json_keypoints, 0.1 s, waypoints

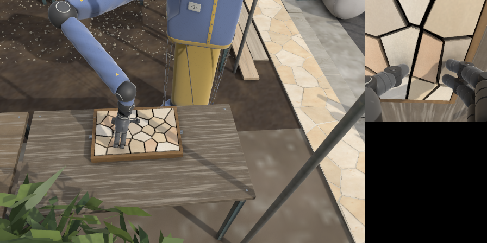R 745 -343 74, 8 -20 -98, 97 25 3, 62, tips 0 -42 176, 15 44 178, -15 41 178. Base. Camera 1591 -15 1369, -62 -1 -79, -12 99 9
{"arm": {"points": [735.4, -319.2, 191.5, 705.6, -353.3, 73.0, 784.7, -332.6, 75.5], "thumb": [0.0, -42.0, 176.2], "index": [15.2, 43.6, 177.8], "middle": [-15.2, 41.0, 177.8]}, "base": [0.0, 0.0, 0.000]}

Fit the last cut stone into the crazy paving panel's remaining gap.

{"arm": {"points": [735.6, -318.7, 207.5, 692.5, -357.5, 89.2, 797.1, -329.1, 91.5], "thumb": [0.0, -57.6, 176.2], "index": [15.2, 60.3, 177.8], "middle": [-15.2, 57.2, 177.8]}}
